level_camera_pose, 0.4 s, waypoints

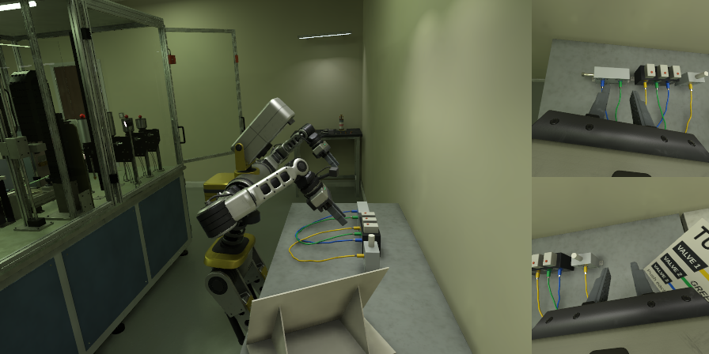R 206 419 982, 64 77 -6, -10 0 -99, 36. L 301 399 1572, 59 77 -24, -37 0 -93, 36. Base. Camera 704, -2 27 96, 100 7 0
R552605495564577494490500401036 L575600643559577476463500407036 B500500500

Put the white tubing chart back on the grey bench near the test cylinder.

R551605495564576494490500401036 L575600643559577475462500407036 B422507393
